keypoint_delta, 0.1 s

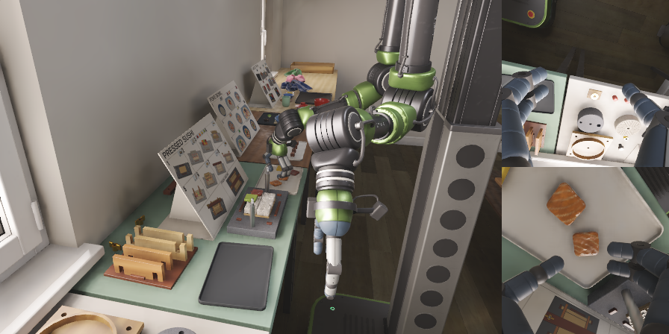R 98 594 1247, 0 100 0, 57 0 -82, 47, tips 0 -32 129, 12 31 130, -12 31 130. L 134 416 503, 0 100 0, -9 0 -100, 92, tips 0 55 145, 12 -54 147, -12 -54 146. Base. Camera 1428, 0 41 91, 100 0 0

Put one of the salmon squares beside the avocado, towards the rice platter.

R500506499497501504502501496t500500500i500501500m500499500 L500500500500500495500500504t500500500i500500500m500500500
